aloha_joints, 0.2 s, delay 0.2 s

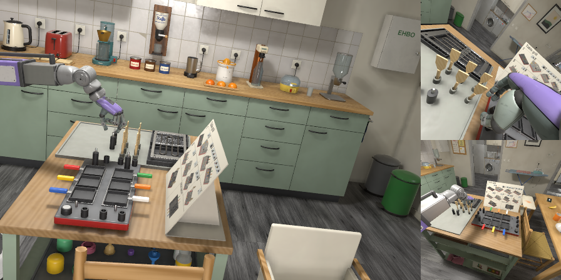R joints 30 99 110 9 -62 -13, 671 -309 1010, 2 1 -100, 95 -32 1, 34, tips 15 23 122, 23 72 123, 6 72 123, -9 31 79, -18 32 71. Torso joints 622. Base. Camera 460 -1836 1580, 36 87 -34, 93 -32 17
[0.521, 1.719, 0.110, 0.152, -1.077, -0.219, 0.37, 0.015, 0.023, 0.122, 0.023, 0.072, 0.123, 0.006, 0.072, 0.123, -0.009, 0.031, 0.079, -0.018, 0.032, 0.071, 0.622, 0.000, 0.000, 0.000]

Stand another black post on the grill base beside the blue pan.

[0.392, 1.686, 0.087, 0.181, -1.062, -0.290, 0.37, 0.015, 0.023, 0.122, 0.023, 0.072, 0.123, 0.006, 0.073, 0.123, -0.009, 0.032, 0.078, -0.018, 0.032, 0.070, 0.622, 0.000, 0.000, 0.000]
